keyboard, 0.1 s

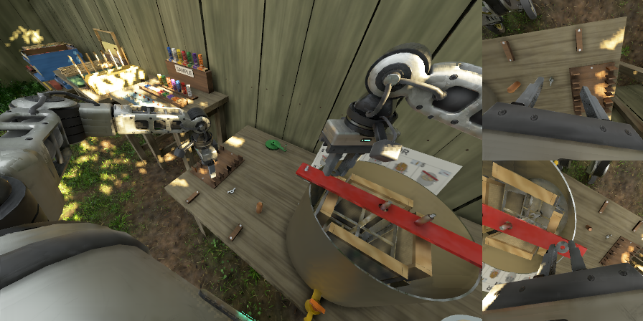R 218 284 244, 0 100 -1, -100 0 0, 24. L -127 468 414, 0 100 0, -51 0 86, 72. Base. Head 26 46. Camera 667, 0 72 69, 100 0 0

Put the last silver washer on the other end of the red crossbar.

R> a7 w17 q2 x24
